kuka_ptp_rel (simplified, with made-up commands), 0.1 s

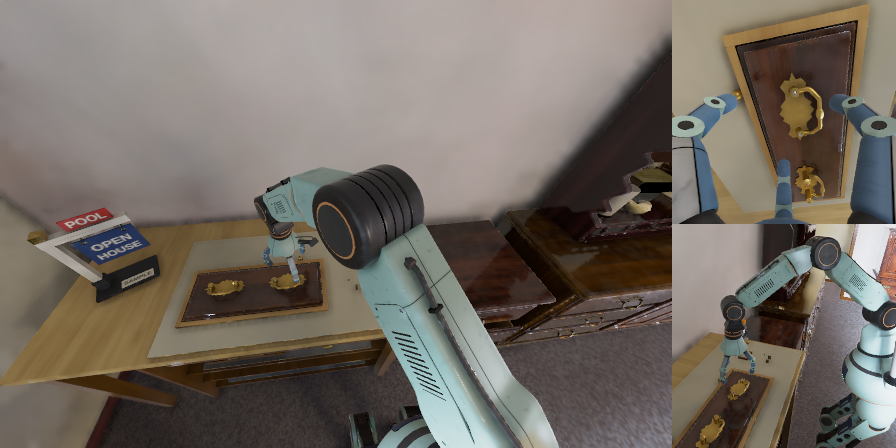R joints -32 42 80 -5 52 -106, 484 311 103, -1 0 -100, -78 63 1, 113, tips 0 -66 147, 56 32 147, -55 32 147. Torso joints 273. Base. Camera 53 202 724, 69 -7 -72, -10 -99 0

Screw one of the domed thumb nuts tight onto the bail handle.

PTP_REL {A1 1.57, A2 2.97, A3 -5.37, A4 0.45, A5 2.55, A6 -9.09}
GRIP(96.0)
SET_thumb({thumb_x 0.0, thumb_y 3.6, thumb_z -0.2})
SET_index({index_x -4.2, index_y -2.8, index_z -0.2})
SET_middle({middle_x 3.9, middle_y -2.0, middle_z -0.3})
